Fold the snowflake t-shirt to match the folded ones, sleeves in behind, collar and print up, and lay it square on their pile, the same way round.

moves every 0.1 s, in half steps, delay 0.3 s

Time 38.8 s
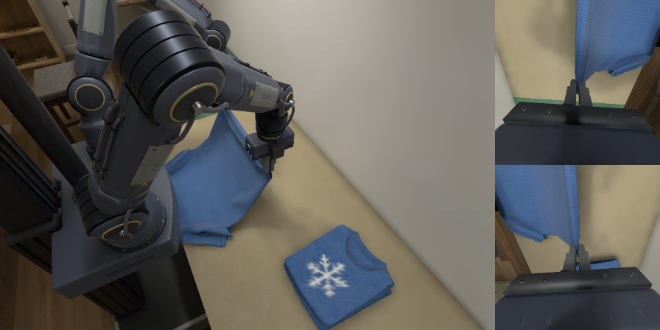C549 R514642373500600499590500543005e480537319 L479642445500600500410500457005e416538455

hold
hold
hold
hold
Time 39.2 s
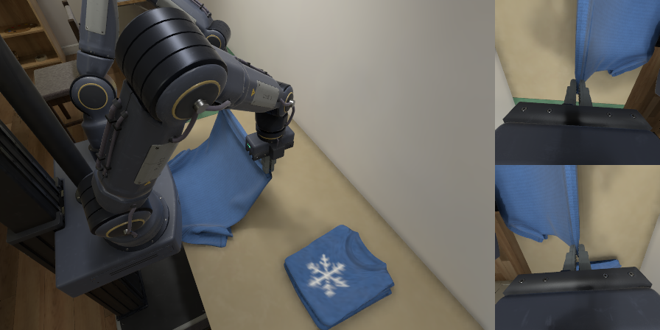C549 R513642372500600499590500543005e481536319 L479642445500600500410500457005e417537455

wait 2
R505504502 L505504502
R511512506499500503500 L512510504499500503500
R516516509 L517516506
R518516508 L518518508
R518516508499500503500 L519516510499500503500
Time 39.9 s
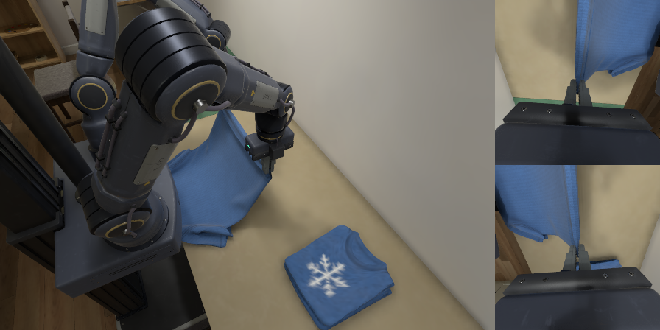C549 R513642372500600499590500543005e481537320 L479642445500600500410500457005e417537455

R519518510 L519518510
R522520511499500503500 L521520509499500503500
R523522510499500503500 L523522510499500503500
R523524510499500503500 L523524510499500503500
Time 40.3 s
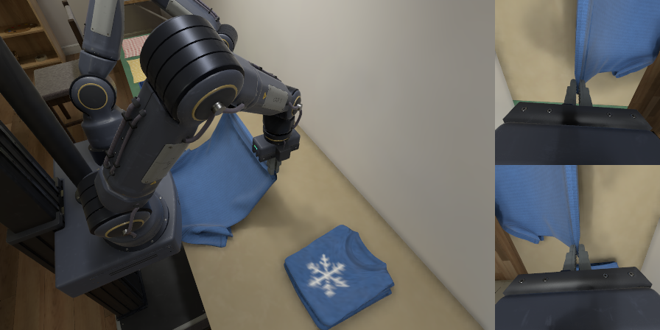C549 R518647375498600498590503543005e486540323 L484646447498600499410498458005e423540457

R524524512499500503500 L525524509499500503500
R524524512499500503500 L526524511499500503500
R526526511499500503500 L526526511499500503500
R526528511499500503500 L526528511497500503500
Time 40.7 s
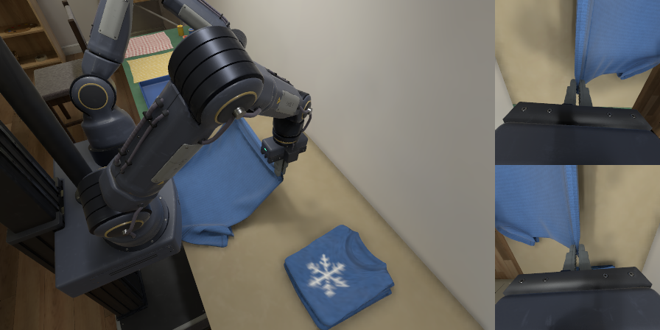C549 R523652377496600497590505543005e492544327 L489651449495600498410495458005e430545459

R526528511500500504500 L526528511497500503500
R524528512500500504500 L526528511499500503500
R527530513498500505500 L527530513500500504500
R526530511497500503500 L526528511498500505500
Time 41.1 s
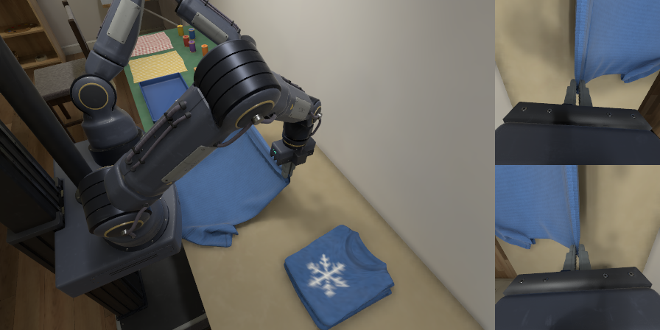C549 R528657380493600496590508543005e498550331 L494656451493600497410492458005e437551461

R526530511498500505500 L527530513498498505500
R526530511498500505500 L526530511498500505500
R524530512498500505500 L524530512498500505500
R524530512498500505500 L523530510498500505500
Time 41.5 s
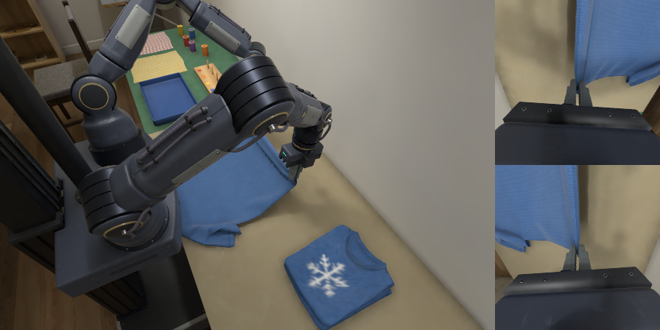C549 R534663382489599495590512543005e504558336 L500663454490599495410489458005e444559462

R523528510498500505500 L523530510497500503500
R521528509 L523530510497500503500
R521528509497500503500 L522528511498500505500
R518528508498500505500 L519526510500500504500
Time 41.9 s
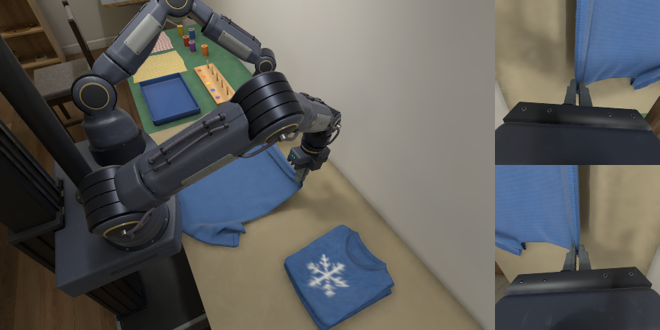C549 R540671385485599493589517542005e509567340 L506670457485599493411483458005e450567463

R518528508498500505500 L516526509500500504500
R516526509498500505500 L516526507498500505500
R514524507498500505500 L516524507498500505500
R513522506498500505500 L513522506498500505500
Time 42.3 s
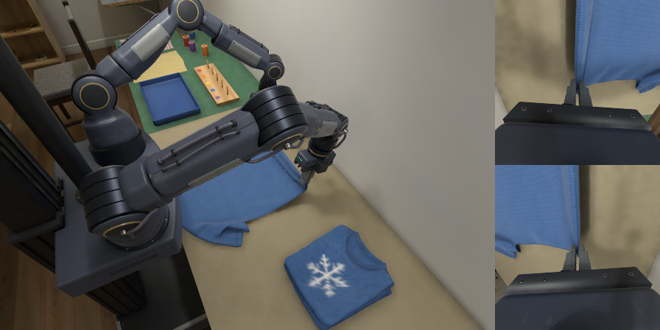C549 R545677388481598491588521542005e512576344 L511677460481598491412479458005e456577463

R512520504 L510520504
R510522504497500503500 L510522504497500503500
R508520503497500503500 L509520505498500505500
R508518503500500504500 L508518503
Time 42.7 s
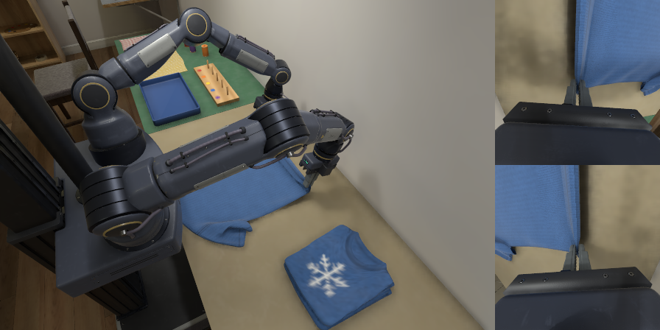C549 R549682389477597489587525542005e514585348 L515682461477597489413475459005e460585462

R505514502499500503500 L505514502499500503500
R503508501 L503508501
hold
hold
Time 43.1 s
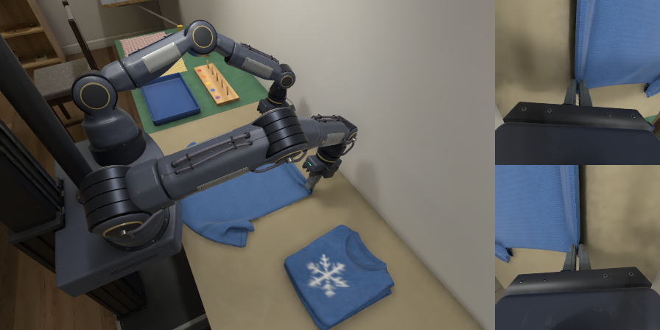C549 R551687390475596488587528541005e515592351 L517687462474596488413472459005e463593460

R497498499
hold
R497498499500500500540 L497498499500500500540
R503498501502502499540 L503498501501500497540
R506498504503502497540 L506498504504500494540
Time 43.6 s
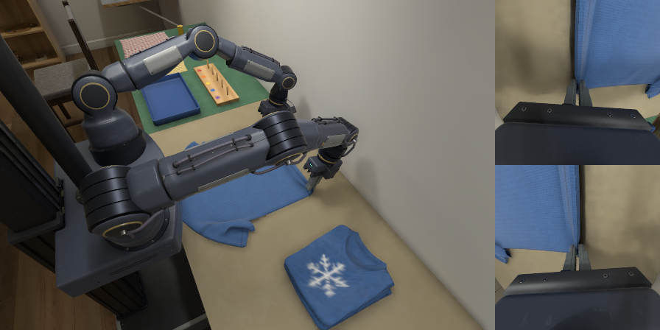C549 R552688391474596487586529541005e515594352 L517688463474596487414471459005e464595460

R509500505503500492540 L509496505505500491540
R510498504504500490540 L510496504505500491500
R513496506506500487500 L512496504504500490500
R513496506506500487500 L515498505506500487500
R513496506506500487500 L513496506506500487500
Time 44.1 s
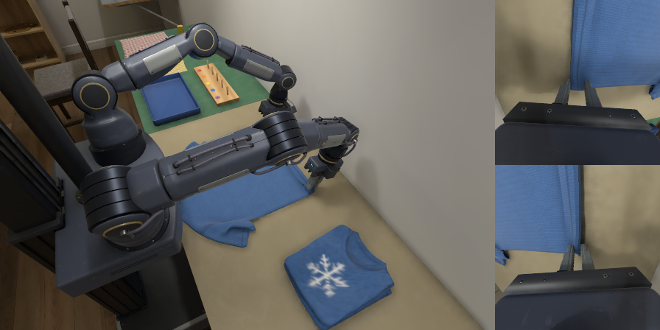C549 R553688392476596489587526541020e515594352 L519688463477597489413475459034e464594460

R512496504506500489500 L511496506506500489500
R510496504504500490500 L510496504504500490500
R509496505503500492500 L510496503503500492500
R503496503502500495500 L505496502502500495500
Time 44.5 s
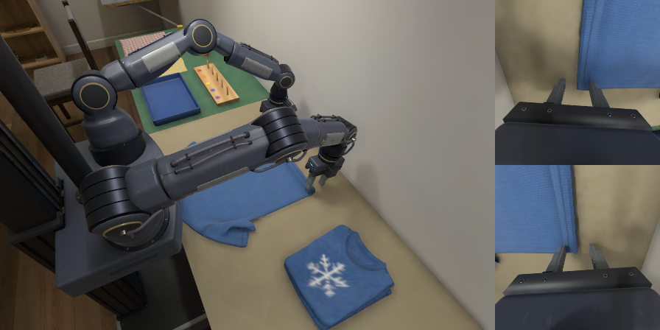C549 R556688393484598492589518542046e515590351 L522688465484598493411482458046e463591460

hold
R499498498
hold
hold
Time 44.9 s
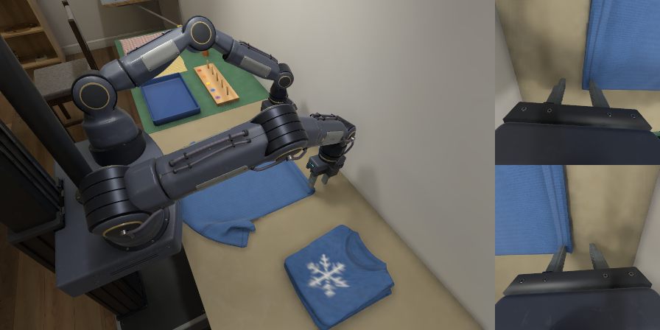C549 R558687394490599495590511542046e515588350 L524687466490599496410489457046e462589460

R498492501501500497500 L500490500501500497500
R501482502502500495500 L501482502502500495500
R503472501503500492500 L501472502503500492500
R502466499503500492500 L501466502503500490500
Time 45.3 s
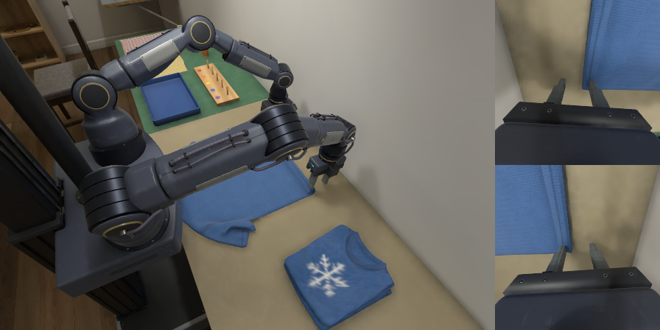C549 R558687394491599496590510542046e515588350 L524687466491599496410490457046e462589461

R500460500503500492500 L500460500501500493500
R497456499 L497456499502500495500
R492450497503500497500 L491452495
R487448494 L484448493501500497500
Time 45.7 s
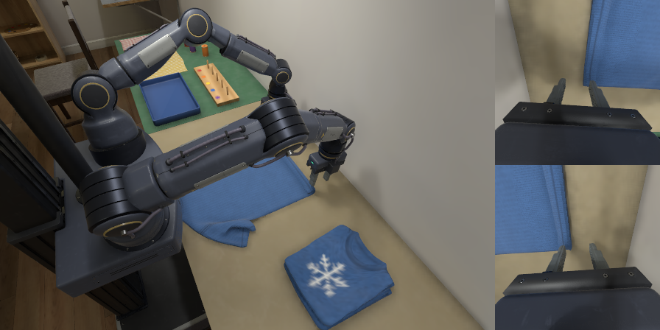C549 R559684394494600497590506542046e514583348 L525683466495600498410494457046e460583461

R482450492501500497500 L482450492501500497500
R479452491 L479452491
R478456489501500497500 L479456491
R479460491 L481462490499500498500
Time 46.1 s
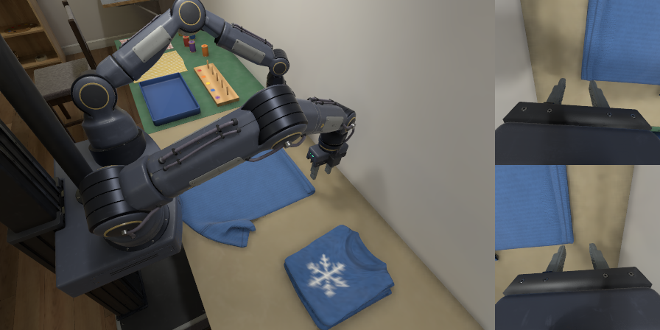C549 R558674394498600500591502542046e511574345 L524674466498600499410498457046e456575461

R487476494 L486476493
hold
R497498499
hold
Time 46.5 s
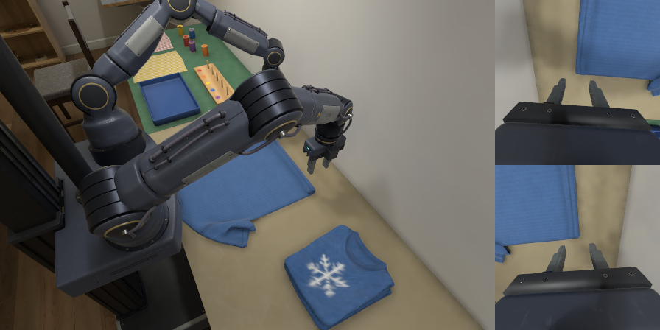C549 R554664392500600501591500542046e507566342 L520664464500600500410500457046e451567461

hold
hold
R491506504500500500460 L496506491502500499460
R481516507500500500460 L493514481502500499460
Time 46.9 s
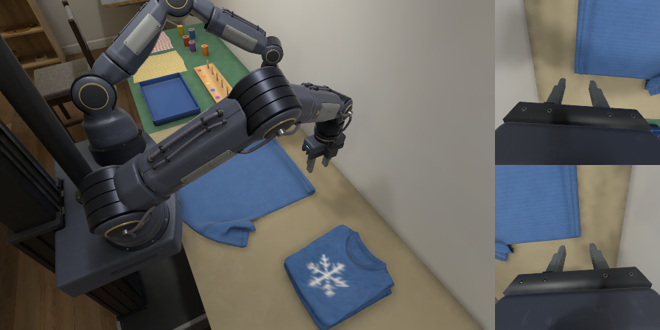C549 R553663392500600500591500542046e507565341 L519663463500600499410500457046e450565461

R476522510499500498460 L491522473500500500460
R474526510 L491524473500500500500
R473528513500500500463 L491530473500502500465
R470532512 L491532471
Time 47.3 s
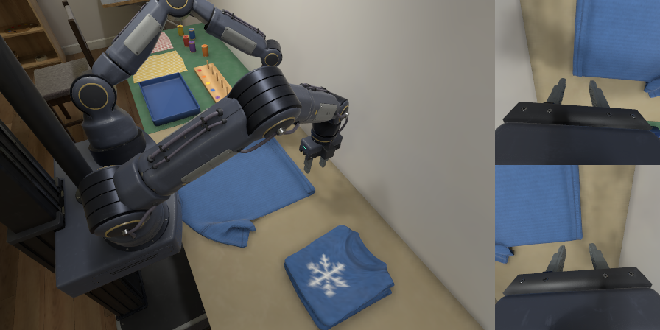C549 R552664392500600500591500542046e507565342 L519664462500600500410500457046e451565460

R472536511 L489536472500500500500
R475538508 L490538476
R479540506 L490540480
R480540504499498498500 L489540483
